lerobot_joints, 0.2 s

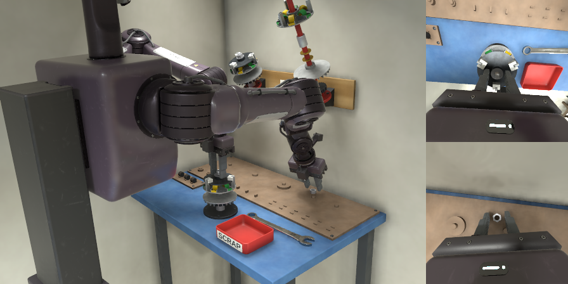R joints 85 12 -117 54 -43 -7 -48, 708 -102 885, 46 4 -89, 8 -100 0, 33. L joints 107 22 -114 108 -69 10 -13, 427 60 984, 0 0 -100, -13 -99 0, 34. Torso joints 790. Base. Camera -411 -786 1472, 66 68 -31, 70 -71 -5
{"right_j1.pos": 85.4, "right_j2.pos": 12.4, "right_j3.pos": -116.8, "right_j4.pos": 54.2, "right_j5.pos": -43.4, "right_j6.pos": -6.7, "right_j7.pos": -48.1, "right_grip.pos": 30, "left_j1.pos": 106.9, "left_j2.pos": 21.7, "left_j3.pos": -113.7, "left_j4.pos": 107.6, "left_j5.pos": -69.1, "left_j6.pos": 9.7, "left_j7.pos": -12.8, "left_grip.pos": 31, "t1.pos": 790.0, "forward.pos": 0.0, "left.pos": 0.0, "turn_left.pos": 0.0}

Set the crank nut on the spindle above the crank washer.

{"right_j1.pos": 84.5, "right_j2.pos": 12.0, "right_j3.pos": -117.1, "right_j4.pos": 53.6, "right_j5.pos": -42.6, "right_j6.pos": -6.9, "right_j7.pos": -48.4, "right_grip.pos": 30, "left_j1.pos": 107.0, "left_j2.pos": 21.8, "left_j3.pos": -113.6, "left_j4.pos": 107.8, "left_j5.pos": -69.1, "left_j6.pos": 9.6, "left_j7.pos": -12.7, "left_grip.pos": 36, "t1.pos": 790.1, "forward.pos": -0.1, "left.pos": 0.1, "turn_left.pos": 0.0}
